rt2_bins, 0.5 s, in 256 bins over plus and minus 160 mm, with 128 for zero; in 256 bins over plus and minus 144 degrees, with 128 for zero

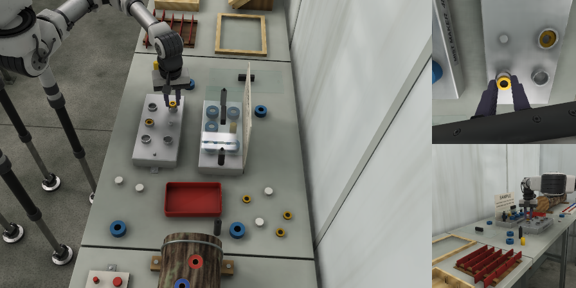R 593 171 78, -1 0 -100, -87 -50 1, 23. Base. Camera 984 -621 968, -18 60 -78, 94 33 4

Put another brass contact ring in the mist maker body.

0 128 128 119 128 128 128 211 128 128 128
